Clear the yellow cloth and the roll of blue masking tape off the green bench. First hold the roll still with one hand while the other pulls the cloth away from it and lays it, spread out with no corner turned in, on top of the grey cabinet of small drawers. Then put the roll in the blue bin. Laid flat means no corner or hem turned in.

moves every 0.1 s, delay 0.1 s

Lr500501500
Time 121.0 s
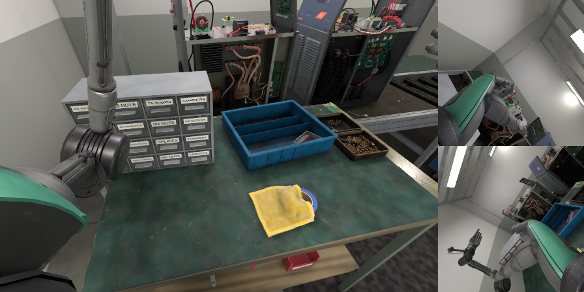C540 R565509305404491528527508596096t515488623i521606624m504606625r487607622l472604602e599588227 L471480384549493587587501451096t515512623i521394624m504394625r487393622l472396602e443565323

R500501501499500501500t500506501i500494501m500494500r500494500l500496502 L501502500500501501500t500494501i500506501m500506500r500506500l500504502
R501504503496500504500t500511501i500489501m500488500r500488500l500491504 L503506499500502503500t500489501i500511501m500512500r500512500l500509504
R502508506493500507500t500511501i500488501m500488500r500488500 L505510499501504504500t500489501i500512501m500512500r500512500
R503511508491499509500t500512500i500488500m500488500r500488500 L506514499501505506500t500488500i500512500m500512500r500512500
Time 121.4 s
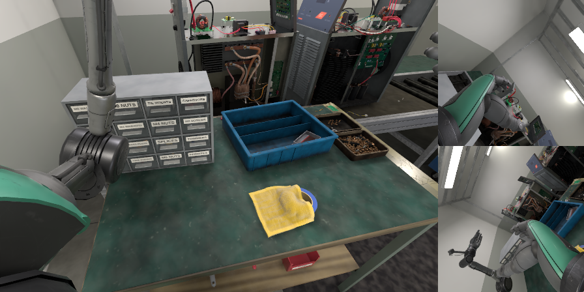C540 R566510306405488528527513595087t515496624i521597626m504598625r488598622l472598605e599588227 L471481383551494586586503449087t515504624i521403626m504402625r487402622l472402605e443566322

R503513509490499510500t500512500i500489500m500488500r500488500l501495503 L508517498501506507500t500488500i500511500m500512500r500512500l501505503
R504515510488500511500t500512500i500489500m500488500r500488500l501490503 L509520497501507508500t500488500i500511500m500512500r500512500l501510503
R504516511487500512500t500513500i500489500m500488500r500488500l500486503 L510522496501507509500t500487500i500511500m500512500r500512500l501513503
R504516511486500513500t500511500i500488500m500488500r500488500l500484501 L510523496502508510500t500495500i500502500m500501500r500505500e481516484
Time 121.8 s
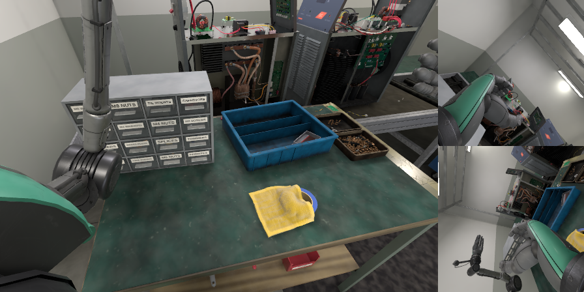C540 R567516310407478530522532592059t515510624i521583626m504584625r488584622l473589609e598590225 L475490382560499580580513441059t515490624i521417626m504417625r488417622l473411609e439573318

R504517511486500513500t500510500i500488500m500488500r500488500l500488500 L511524496502509511500t501482498i500508499m500504499r500504500l500507500
R503517511487500513500t500509500i500494500m500495500r500495500l500490500 L511524496501509511500t500499500i500503500m500504500r500502500l500503500
R503517511487500512500t500502500i500495500m500495500r500496500l500495500e494504499 L512524496501508510500t500496500i500505500m500503500l500503500
R503517511486501512500t500503500r500498500e495504499 L512525496501508510500t501485496i500511498m500508499
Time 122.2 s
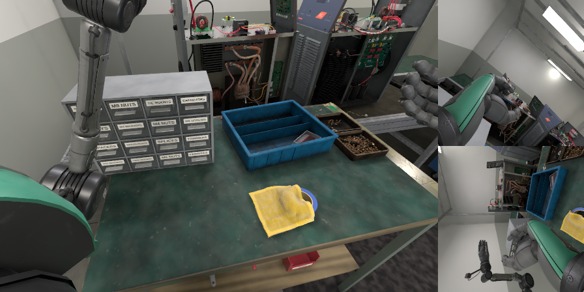C541 R566521314413467536514554583035t515522624i521571626m504572625r488572622l472573609e592590221 L477499379569507572568527432041t516479624i521424625m504422625r488422622l473420609e428578310

R503517511486501512500i500497500m500498500 L512525496501509510500t500502500i500499500m500501500r500501500
R503518510486501512500t501511498i500494499m500497499 L512525496501509510500i500497500
R503518510486501512500t500502500i500499500m500499500 L512524496502509510500
R503519510486501512500i500502500 L512524495502509511500e481503484
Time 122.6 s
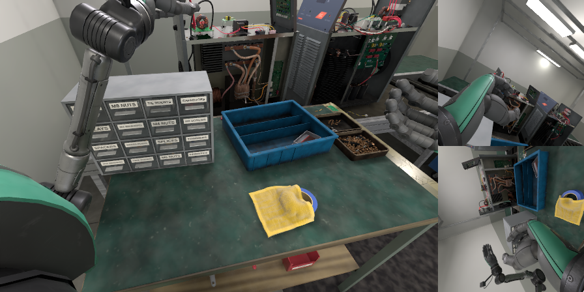C540 R571530320420460544503571570025t515527624i521566625m504569625r488570622l472572609e594593223 L486512378576517563555537425041t515480624i521425625m504424625r488423622l473421609e425584303

R503519510486501512500m500501500 L512524495501508511500e480500485
R502519510485501512500i500502500 L512524495501508510500e482499486
R502519510485501512500 L512524494502509510500e483498487
R503519510486502511500 L512525493501509511500
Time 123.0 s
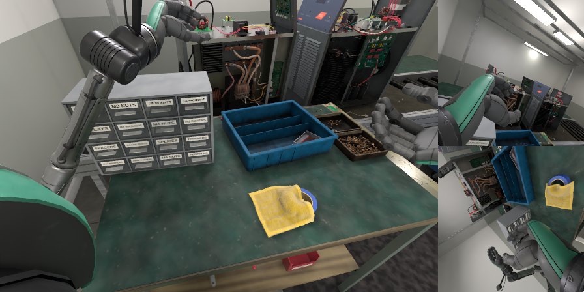C541 R569537324429457555490584553029t515525624i521569625m504569625r488570622l472572609e589592220 L488522375580527554538546420044t515482624i521424625m504424625r488423622l473421609e414584296

R503519510486502511500 L512524493501509511500
R502519510485502511500 L512524492501509510500
R502519510485502511500e497501503 L512525492501509510500
R502519509485503511500 L512524491502509510500
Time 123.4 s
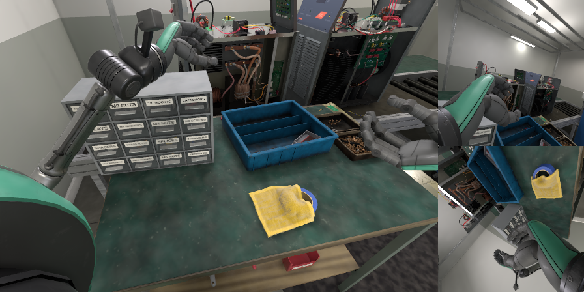C540 R574547330437458566476591534029t515525624i521569625m504569625r488570622l472572609e593594222 L497534372581539544520553417044t515482624i521424625m504424625r488423622l473421609e410583292

R501520509485503511500 L512524491502509511500
R502521509485503510500 L512524491501508511500
R502520508485503510500 L512524491501508510500
R502520508485503510500 L512524491501509510500
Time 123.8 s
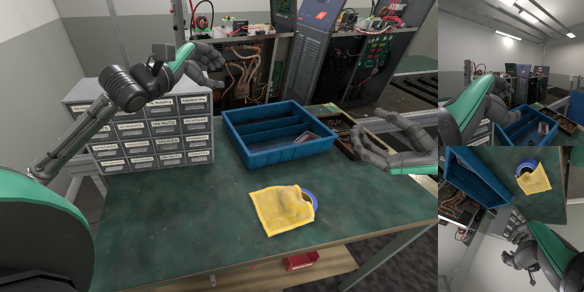C541 R571555333447465577462591515029t515525624i521569625m504569625r488570622l472572609e588593221 L499544367579551535500556417044t515482624i521424625m504424625r488423622l473421609e401578289

R501520508485503510500 L512525490501509511500
R501521508485504510500e497501505 L512524490501509510500e488481503
R501521508484504510500e496501506 L512525491501509510500e490480505
R501520508484504510500 L511524491502508511500e492481506
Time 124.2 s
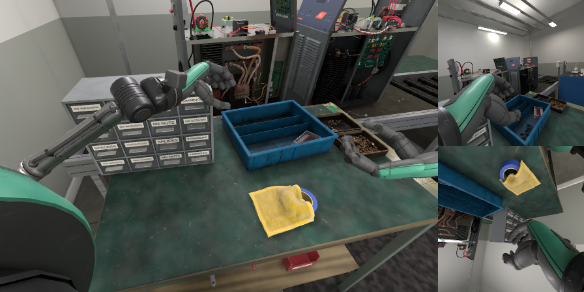C540 R575566338456476586449586497029t515525624i521569625m504569625r488570622l472572609e592594225 L507556363574562526481556420044t515482624i521424625m504424625r488423622l473421609e399573290

R501520507485504509500 L512524490502508511500e495483508
R501522507485505509500 L513524490501509510500e497485509
R501522507484505509500 L512524491501509510500
R502520507484505509500 L512524491501509510500
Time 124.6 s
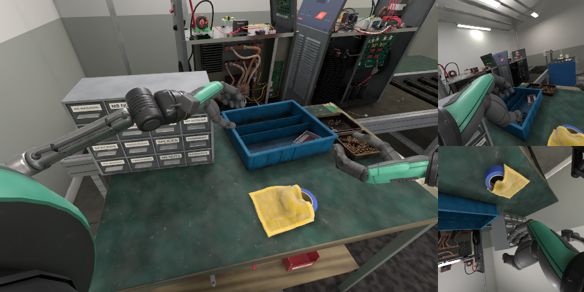C541 R573574340465491593436575483029t515525624i521569625m504569625r488570622l472572609e587593225 L509566358566573518462554425044t515482624i521424625m504424625r488423622l473421609e393564292

R501521506484505508500 L512525490501509510500
R501521506485505508500 L512524490501508510500
R501521505485506508500 L512524491502508511500
R501521505484506508500 L512524490502509511500
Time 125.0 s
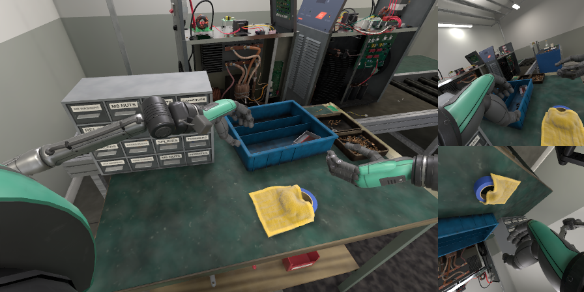C540 R577585345471509595426561472029t515525624i521569625m504569625r488570622l472572609e591593230 L517579355556582513445548432044t515482624i521424625m504424625r488423622l473421609e399564297

R501520505484506508500 L512524490501509510500
R501521505484506507500 L512525491501508510500
R501521505484507507500 L512525490501508510500
R501521505484507507500e495498511 L512524490502508510500
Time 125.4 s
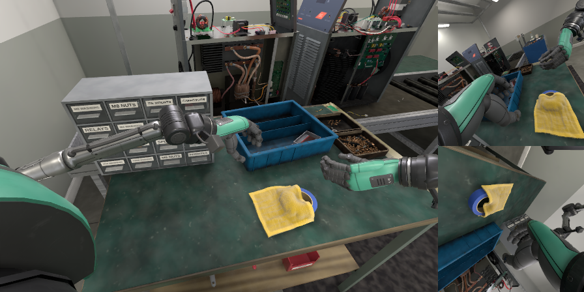C540 R578595347478529593417545466029t515525624i521569625m504569625r488570622l472572609e590592233 L522590350544589508430540441044t515482624i521424625m504424625r488423622l473421609e404567301

R500521505484507507500 L512524490502509510500
R501520504484507506500 L512525491501509511500
R501520504484507506500 L512525491501508511500
R502520504484508506500 L512525490501508510500
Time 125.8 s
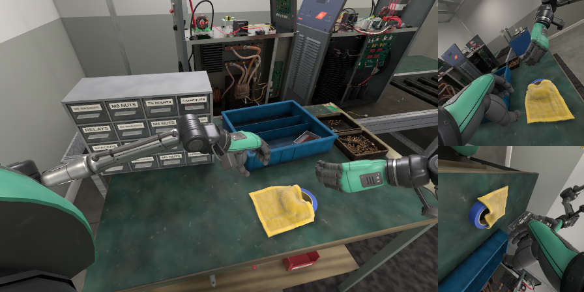C541 R575604347484549586410528468029t515525624i521569625m504569625r488570622l472572609e585589236 L523600345530595505417529452044t515482624i521424625m504424625r488423622l473421609e407570304

R501521503484508505500 L511525491501508510500
R501520502485508505500 L510525491502508510500
R500520501485508505500 L508524492502508510500
R500519500484509505500 L507524493501508509500
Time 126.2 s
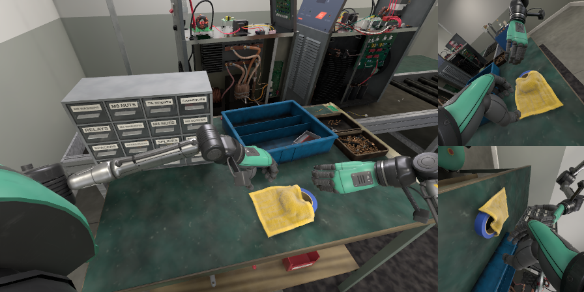C540 R579615350489567574404513474029t515525624i521569625m504569625r488570622l472572609e588588243 L531612342516599505409516463044t515482624i521424625m504424625r488423622l473421609e419576307

R500518499485508504500 L506521494501507508500
R500516499487507503500 L505519495501506507500
R499514499489506503500 L503515496501505506500
R499510499492505502500e502495504 L502512497501504505500
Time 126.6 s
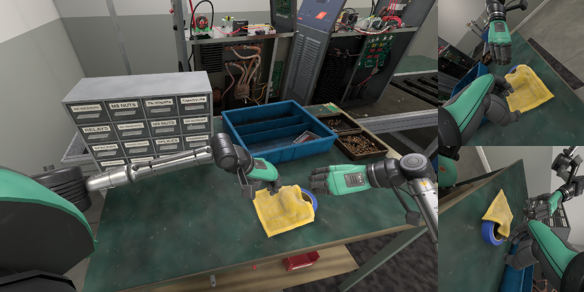C540 R579623349492580559401503483029t515525624i521569625m504569625r488570622l472572609e587585247 L533621340505600505404506473044t515482624i521424625m504424625r488423622l473421609e425578309

R500506499495503501500e504496502 L501508498
L500503499500501501500
hold
R500500500500500500500 L500499500
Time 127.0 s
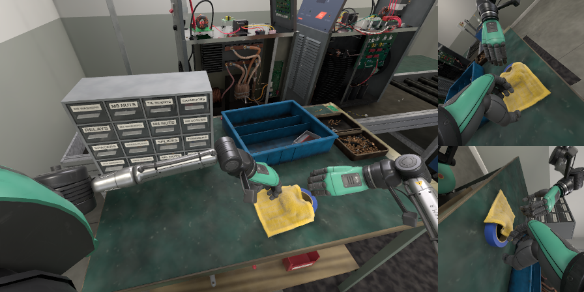C540 R579626348493584554401500487029t515525624i521569625m504569625r488570622l472572609e587584248 L533624339501600505403502476044t515482624i521424625m504424625r488423622l473421609e427579309

hold
hold
R499502499 L500503499
R498507499500498500500 L499508497
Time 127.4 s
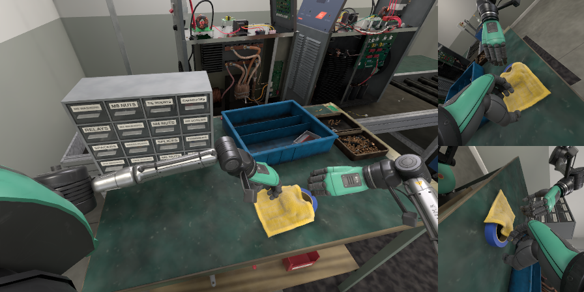C540 R579626348493584554401500487029t515525624i521569625m504569625r488570622l472572609e587584248 L533624339501600505403503476044t515482624i521424625m504424625r488423622l473421609e427579309

R497512498499497500500 L499513496
R496514499499496500500 L498517497
R496516499499497500500 L499519497
R497517499499498500500 L499519497
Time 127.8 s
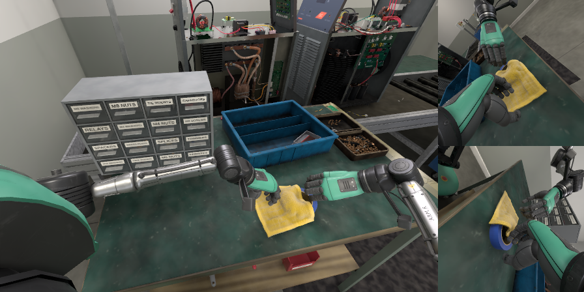C540 R578631348490584553402500482029t515525624i521569625m504569625r488570622l472572609e586583250 L532630338501600505403502476044t515482624i521424625m504424625r488423622l473421609e427580308

R498517499500498500500 L499517497
R499514499 L499515498
R499511499 L500512499
R500508500 L500509500
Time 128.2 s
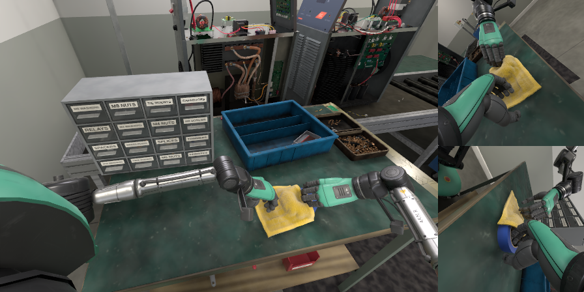C540 R577638347489585552402500480029t515525624i521569625m504569625r488570622l472572609e585583251 L532638337501600505403502476044t515482624i521424625m504424625r488423622l473421609e427583306

R500506500 L500506500
R501505499 L500504500
R501504499 L500502500
hold
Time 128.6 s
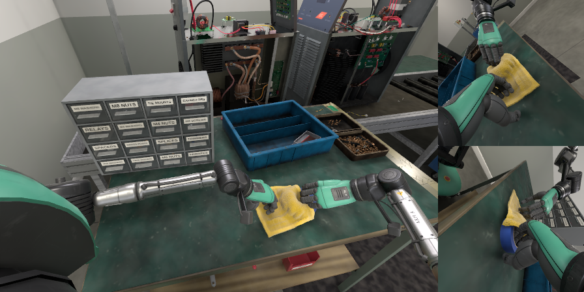C541 R574639346490584552402500481030t515525624i520570625m504569625r488570622l472572609e580581251 L529639336501600505403503476044t515482624i521424625m504424625r488423622l473421609e424582305

Ri501499500
Lt500501500
Rt500501500 L500501500r500501500l500499500
R501501498t500505500i501495500m500496500l500495500 Lt500496500i500504500m500505500r500505500l500504500
R501497498 L500500500
R501496499t500505500i501495500m500496500l500495500 Li500504500r500505500
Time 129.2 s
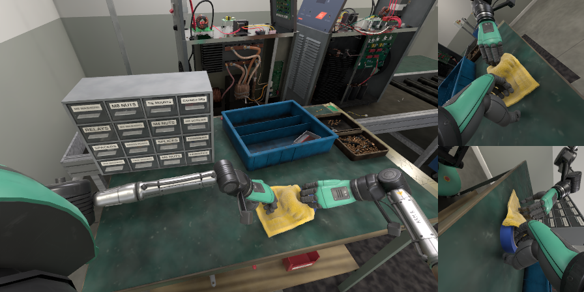C541 R574639346490585552402500481028t515526624i520569625m504569625r488570622l472571609e580581251 L529639336501600506403503476043t515482624i521424625m504424625r488424622l473421609e424582305

Rt500504500i500495500m500496500l500495500 Lt500496500i500504500m500505500r500505500l500504500
Rt500504500i500495500m500496500l500495500 Lt500496500i500504500m500505500r500505500l500504500
R501499500t500504500i500495500m500496500l500495500 Lt500496500i500504500m500505500r500505500
Rt500504500i500494500m500495500l500495500 Lt500495500i500505500m500505500r500505500l500504500
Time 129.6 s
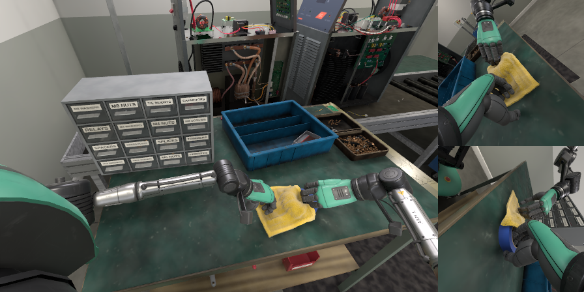C541 R574638346490585552402500481016t515532624i521563626m504563625r488570622l472564609e581582250 L529639336501600505403502476036t515480624i521428625m504431625r488431622l473427609e424582305

Rt500501499i500498499m500499500l500496500 Lt500495500i500505500m500505500r500505500l500505500
Rt501513496i499492498m500496499r500498499l500496500 L501500500t500495500i500505500m500505500r500505500
Rt502525491i499487495m500493497r500497499l500496500 L501499500t500494500i500505500m500505500r500505500l500505500
Rt503531488i499483494m500491497r500496499 L500499500t500494500i500506500m500505500r500505500l500505500
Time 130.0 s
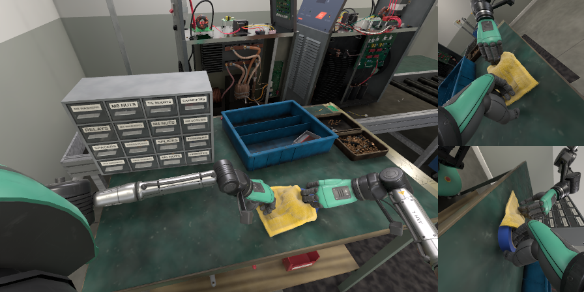C541 R574638346490585552402500481014t515532624i521560626m504561625r488570622l472559609e581582250 L529639336501600505403502476027t515477625i521433626m504436625r488437622l473432609e424582305

Rt503529488 Lt500494500i500506500m500505500r500505500l500505500
L500499500t500494500i500506500m500505500r500505500l500506500
Rm501491496 L500499500t500494500i500506500m500506500r500505500l500506500
Lt500493500i500506500m500506500r500505500l500506500
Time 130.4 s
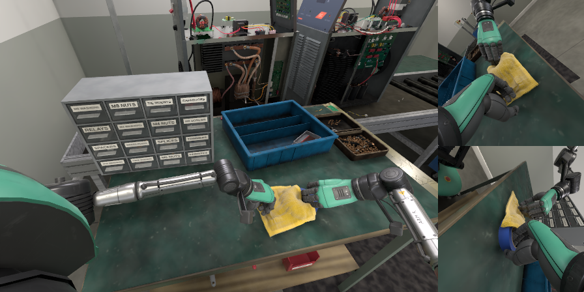C540 R577639347489585552402500480011t516535624i521560626m504561626r487567621l472556609e585583252 L532640337501600505403502476015t515470625i521439626m504442626r488443622l473438609e427583305

L500499500t500493500i500507500m500506500r500506500l500506500
Lt500493500i500507500m500506500r500506500l500506500
Lt500493499i500507499m500506499r500505500l500506500
Lt500491499i500507498m500505499l500505500
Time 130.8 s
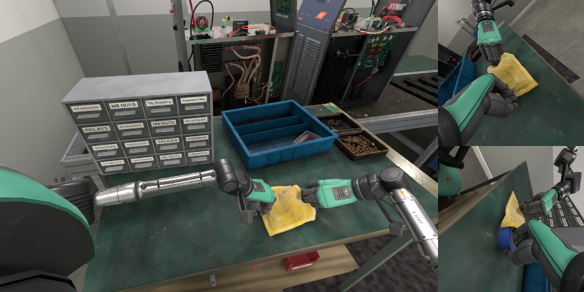C540 R577639347489585552402500480011t516535624i521560626m504561626r487567621l472556609e585583252 L532639337501600505403503476002t515464625i521446626m504448626r488450622l472446610e427583305

Lt500492499i500504499m500503499
Lt501483494i499509497m501506497
Lt503472489i498515494m501509495
L499498500t504465484i498519492m501511494
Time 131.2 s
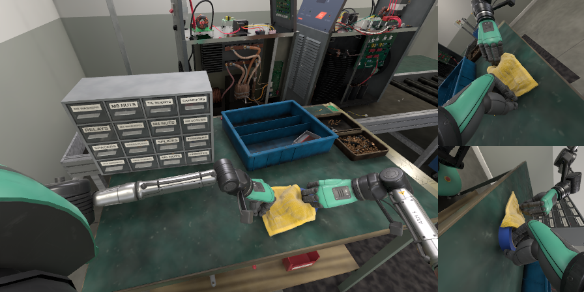C540 R577639347489585552402500480011t516535624i521560626m504561626r487567621l472556609e585583252 L532639337501600505403503476000t515463626i522448626m504450627r488453622l472451610e427583305

L499495500
L498491499
L496488499500499500500m502510495
L494483498500498500500i500519492
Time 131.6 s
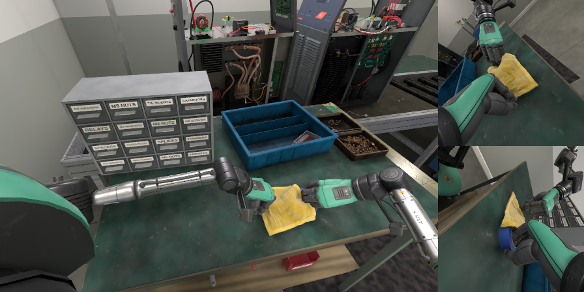C540 R577639347489585552402500480011t516535624i521560626m504561626r487567621l472556609e585583252 L532637337501600505403502476000t514463626i519449626m502451626r488453622l472451610e426583306

L491479497501498500500
L488475497501496500500
L485472497500495500500
L484469497500494500500
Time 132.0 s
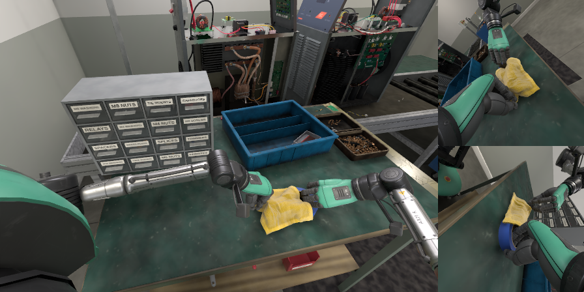C540 R577639347489585552402500480011t516535624i521560626m504561626r487567621l472556609e585583252 L528629336501600507404503472000t515462626i520449626m502453625r488453622l472451610e422580306

L483467500501493500500
L483466504501491500500
L483465510502488500500
L484464516502486499500
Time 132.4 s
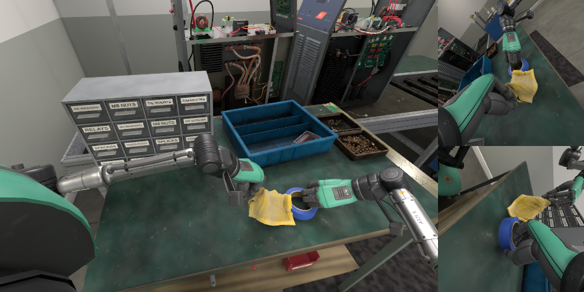C540 R577639347489585552402500480011t516535624i521560626m504561626r487567621l472556609e585583252 L521615336501600508408504461000t515462626i520449626m502454625r488453622l472451610e415574306

L484464520502485499500
L484464523502483499500e495485506
L484464524502483499500
L485465524502484499500
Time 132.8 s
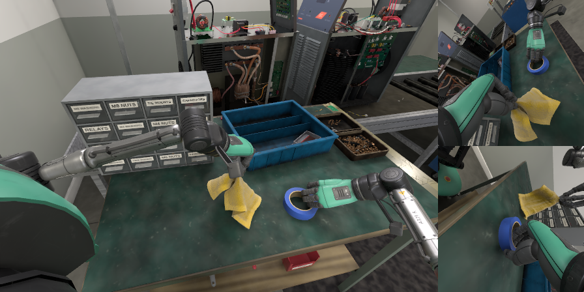C540 R577639347489585552402500480011t516535624i521560626m504561626r487567621l472556609e585583252 L513599344501599511419507442000t514462626i520449626m502454625r488453622l472451610e411568307

L487468521502485500500
L489474517502487500500
L492480514502490500500
L495488509501494500500
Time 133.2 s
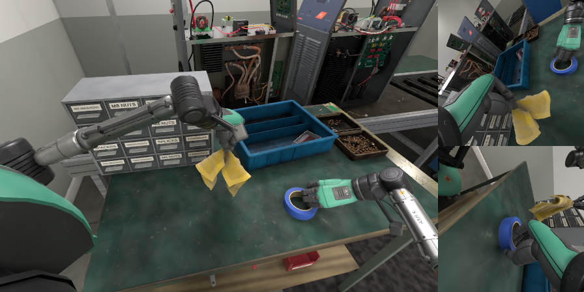C541 R574637346490585552402500481011t516535624i521560626m504561626r487567621l472556609e581582250 L504584352499599514434510426000t514462626i520449626m502453625r488453622l472451610e408562309

L498495503
hold
hold
L500500500
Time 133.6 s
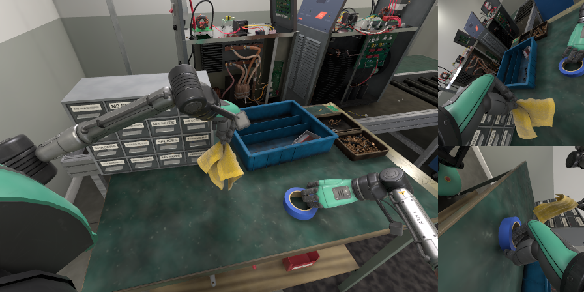C540 R577639347489585552402500480011t516535624i521560626m504561626r487567621l472556609e585583252 L506583356498599514438510422000t514462626i520449626m502453625r488453622l472451610e412563311

hold
hold
hold
hold
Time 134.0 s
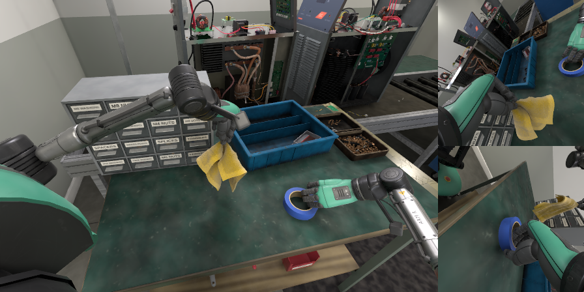C540 R577639347489585552402500480011t516535624i521560626m504561626r487567621l472556609e585583252 L506583356498599515438510422000t514462626i520449626m502453625r488453622l472451610e412563311

hold
hold
hold
hold
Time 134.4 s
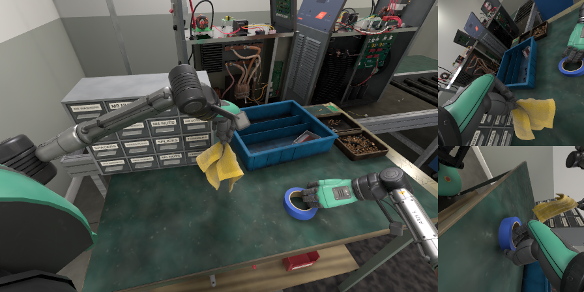C540 R577639347489585552402500480011t516535624i521560626m504561626r487567621l472556609e585583252 L506583356498599515438510422000t514462626i520449626m502453625r488453622l472451610e412563311

hold
hold
hold
hold
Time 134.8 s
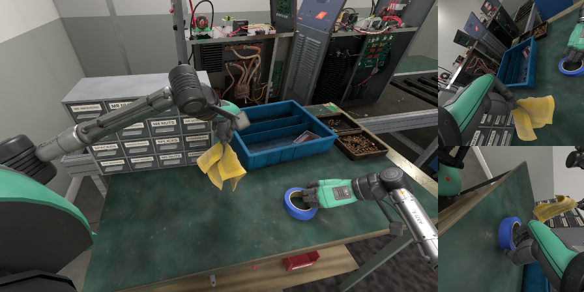C540 R577639347489585552402500480011t516535624i521560626m504561626r487567621l472556609e585583252 L506583356498599515438510422000t514462626i520449626m502453625r488453622l472451610e412563311

hold
hold
hold
hold
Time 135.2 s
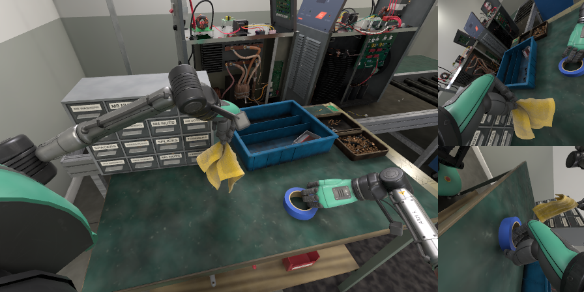C540 R577639347489585552402500480011t516535624i521560626m504561626r487567621l472556609e585583252 L506583356498599515438510422000t514462626i520449626m502453625r488453622l472451610e412563311

hold
hold
hold
hold
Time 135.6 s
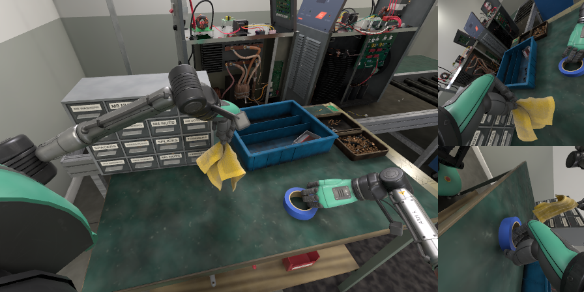C540 R577639347489585552402500480011t516535624i521560626m504561626r487567621l472556609e585583252 L506583356498599515438510422000t514462626i520449626m502453625r488453622l472451610e412563311

hold
hold
hold
hold
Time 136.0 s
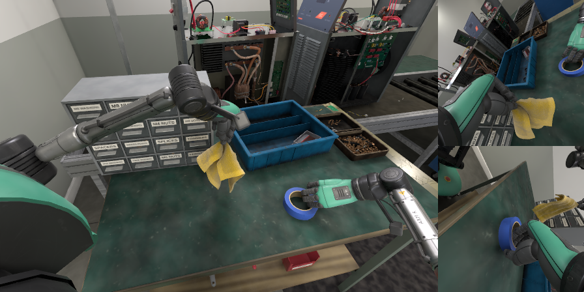C540 R577639347489585552402500480011t516535624i521560626m504561626r487567621l472556609e585583252 L506583356498599515438510422000t514462626i520449626m502453625r488453622l472451610e412563311

hold
hold
hold
hold
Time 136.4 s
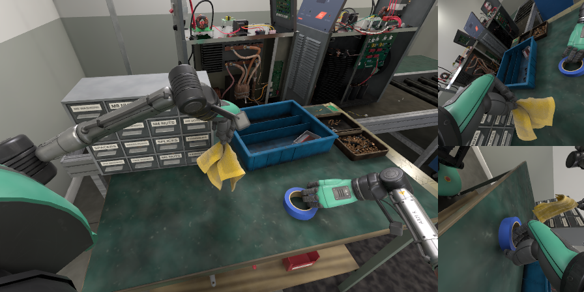C540 R577639347489585552402500480011t516535624i521560626m504561626r487567621l472556609e585583252 L506583356498599515438510422000t514462626i520449626m502453625r488453622l472451610e412563311

hold
hold
hold
hold
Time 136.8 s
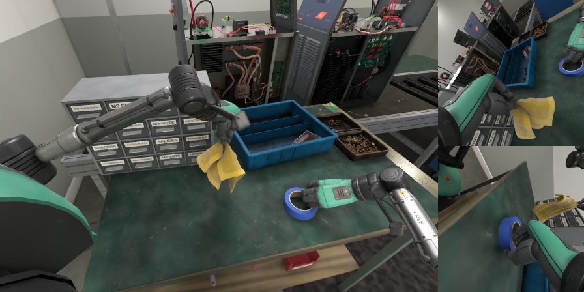C540 R577639347489585552402500480011t516535624i521560626m504561626r487567621l472556609e585583252 L506583356498599515438510422000t514462626i520449626m502453625r488453622l472451610e412563311

hold
hold
hold
hold
